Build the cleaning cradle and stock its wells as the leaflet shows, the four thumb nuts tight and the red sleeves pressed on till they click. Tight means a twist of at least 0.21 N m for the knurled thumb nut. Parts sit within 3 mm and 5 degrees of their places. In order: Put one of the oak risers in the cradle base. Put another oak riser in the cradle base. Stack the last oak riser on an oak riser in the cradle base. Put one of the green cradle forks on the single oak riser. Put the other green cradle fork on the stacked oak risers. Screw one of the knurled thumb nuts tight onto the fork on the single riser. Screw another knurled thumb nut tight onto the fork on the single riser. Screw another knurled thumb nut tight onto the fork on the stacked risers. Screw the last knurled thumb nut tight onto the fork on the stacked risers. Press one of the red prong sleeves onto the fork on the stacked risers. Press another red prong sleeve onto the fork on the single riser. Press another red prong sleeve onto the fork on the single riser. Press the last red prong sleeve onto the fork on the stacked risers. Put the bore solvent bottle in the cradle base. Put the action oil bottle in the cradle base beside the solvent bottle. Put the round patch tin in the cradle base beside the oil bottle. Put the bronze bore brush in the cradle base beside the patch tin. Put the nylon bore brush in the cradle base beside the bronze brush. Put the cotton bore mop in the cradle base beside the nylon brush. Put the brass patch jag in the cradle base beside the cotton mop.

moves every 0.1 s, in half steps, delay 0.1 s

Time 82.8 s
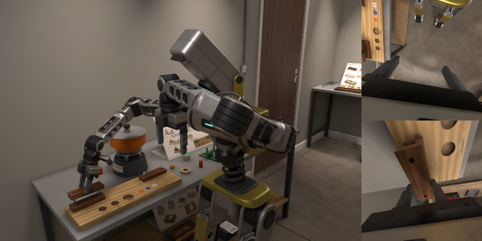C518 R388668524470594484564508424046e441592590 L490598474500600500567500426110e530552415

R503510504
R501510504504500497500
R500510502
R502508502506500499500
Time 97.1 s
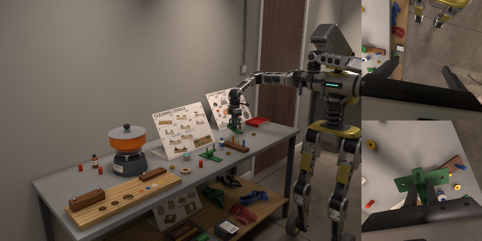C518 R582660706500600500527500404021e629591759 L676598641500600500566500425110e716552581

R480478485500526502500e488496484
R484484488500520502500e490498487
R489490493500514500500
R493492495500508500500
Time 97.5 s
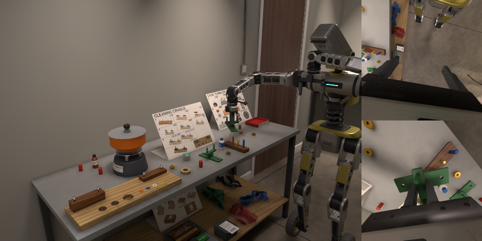C518 R578656702500600500507500400021e626590755 L676598641500600500566500425110e716552581

R498496498500504500500
R500498500
hold
hold
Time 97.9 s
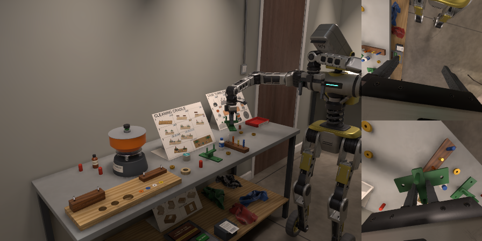C518 R577655702500600500503500400021e626590754 L676598641500600500566500425110e716552581

B502500500
B507500500
B515500500
B523500500
B530500500
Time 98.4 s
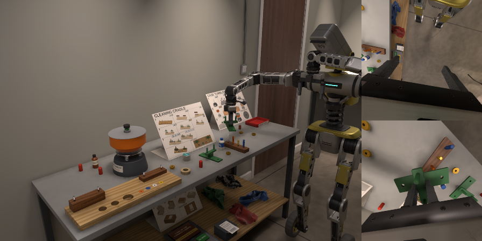C518 R575655700500600500503500400021e623590752 L674598639500600500566500425110e713552579

B536500501
B543500501
B549500501
B554500500
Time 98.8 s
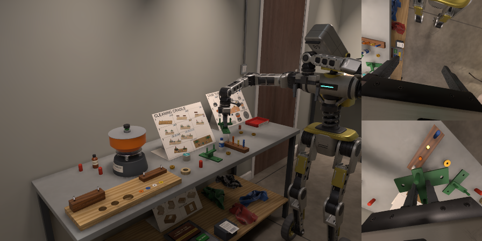C518 R563655689500600500503500400021e612590742 L662598629500600500567500425110e702552569

B559500500
B563500501
B566500501
B568500501
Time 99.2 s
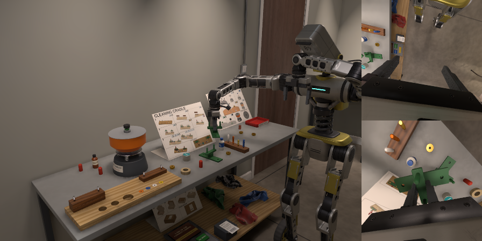C518 R544655672500600500503500400021e592590725 L643598612500600500567500425110e683552552

B570500501
B571500501
B571500500
B570500500
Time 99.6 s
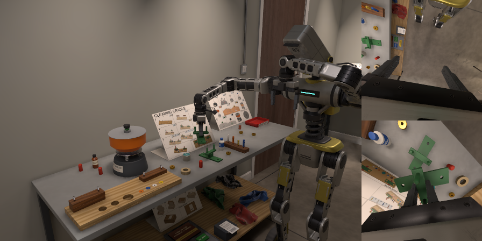C518 R521655651500600500504500400021e569590704 L620598591500600500567500426110e660552532

B568500501
B565500501
B562500501
B558500501
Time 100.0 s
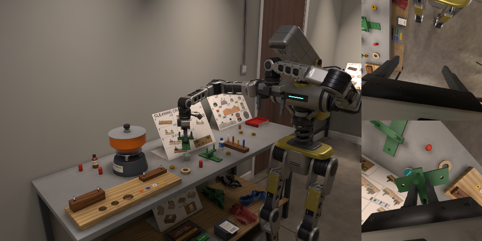C518 R498655631500600500504500400021e547590684 L598598571500600500567500426110e638552511

B553500501
B548500500
B542500500
B535500500
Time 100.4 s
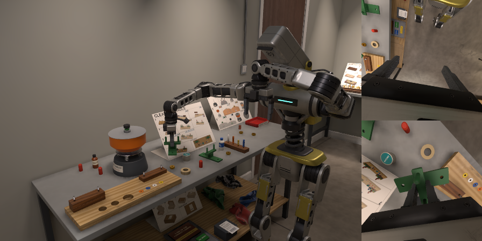C518 R481655614500600500504500400021e529590667 L580598555500600500567500426110e621552495

B528500500
B521500500
B514500501
B507500501
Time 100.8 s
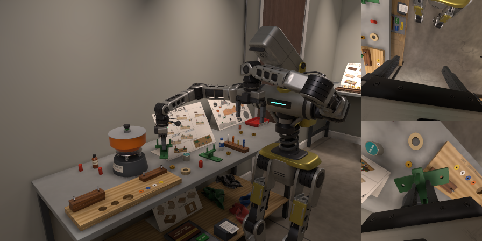C518 R471655606500600500504500400021e519590659 L570598546500600500567500426110e611552487

hold
hold
hold
hold
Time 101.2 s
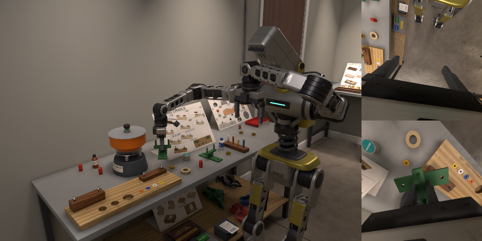C518 R470655604500600500504500400021e518590657 L570598545500600500567500426110e610552486

R495500497500506500500
R491500493500514500500
R486498488500522500500
R481498482500528500500
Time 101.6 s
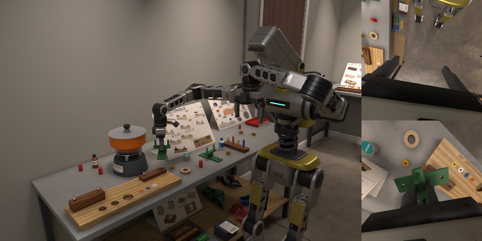C518 R469655604500600500499500400021e517591656 L569598545500600500567500426110e610552486

R479498481500532500500
R477500481500536502500
R477500481500536502500
R477500479500534500500
